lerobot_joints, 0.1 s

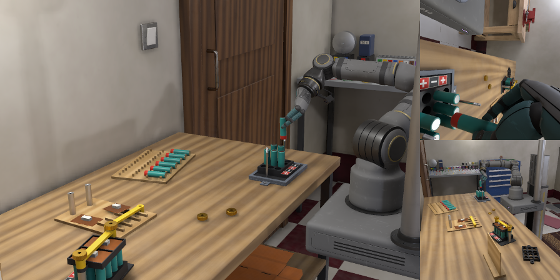R joints 116 68 103 114 -13 76 -131, 359 -113 145, 60 26 -75, -38 93 1, 6, tips 13 26 105, 13 51 105, 6 38 53. Torso joints 460. Base. Camera -227 1263 573, 50 -81 -30, -86 -52 -3
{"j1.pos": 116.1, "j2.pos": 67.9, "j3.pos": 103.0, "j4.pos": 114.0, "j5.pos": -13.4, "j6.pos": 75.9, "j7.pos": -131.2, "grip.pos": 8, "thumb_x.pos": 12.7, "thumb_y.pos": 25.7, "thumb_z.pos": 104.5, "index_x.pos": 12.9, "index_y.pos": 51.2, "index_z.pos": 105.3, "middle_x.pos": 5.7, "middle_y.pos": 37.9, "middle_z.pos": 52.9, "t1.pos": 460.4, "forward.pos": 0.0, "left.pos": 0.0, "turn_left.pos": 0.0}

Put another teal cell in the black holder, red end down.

{"j1.pos": 115.7, "j2.pos": 73.0, "j3.pos": 99.4, "j4.pos": 113.3, "j5.pos": -16.6, "j6.pos": 81.1, "j7.pos": -139.4, "grip.pos": 0, "thumb_x.pos": 13.0, "thumb_y.pos": 37.6, "thumb_z.pos": 100.6, "index_x.pos": 14.3, "index_y.pos": 40.3, "index_z.pos": 101.6, "middle_x.pos": 5.7, "middle_y.pos": 37.9, "middle_z.pos": 52.9, "t1.pos": 460.4, "forward.pos": 0.0, "left.pos": 0.0, "turn_left.pos": 0.0}
